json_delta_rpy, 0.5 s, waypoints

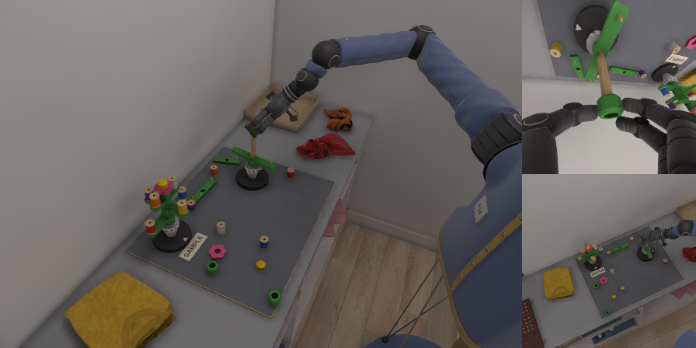R 791 -445 252, 67 14 -73, 1 98 20, 28, tips 0 -26 158, 15 27 161, -15 21 159. Base. Camera 595 651 987, 10 -75 -65, -98 -17 4

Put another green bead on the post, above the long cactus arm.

{"arm": {"position": {"x": -0.3, "y": -0.8, "z": -68.4}, "rotation": {"roll": 0.0, "pitch": -0.1, "yaw": 0.0}, "grip": 0.09, "thumb": {"thumb_x": 0.0, "thumb_y": 3.2, "thumb_z": -1.5}, "index": {"index_x": 0.0, "index_y": -7.8, "index_z": -3.0}, "middle": {"middle_x": 0.0, "middle_y": 0.5, "middle_z": 0.1}}, "base": {"forward": 0.0, "left": 0.4, "turn_left": 0.0}}
